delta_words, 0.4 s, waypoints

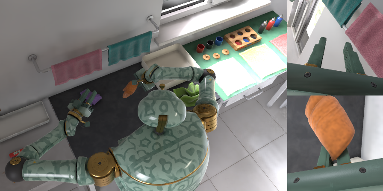R 35 1215 886, -43 86 28, -58 -50 64, 8. L -188 1134 770, 44 -12 89, -83 33 45, 34. Base. Camera 1451, 5 83 56, 100 -6 0

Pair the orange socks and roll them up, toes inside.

R right 16 down 34 away 11 cw 1 close 3 L left 21 up 17 near 1 tipnear 14 ccw 8 tipright 23 B500500500
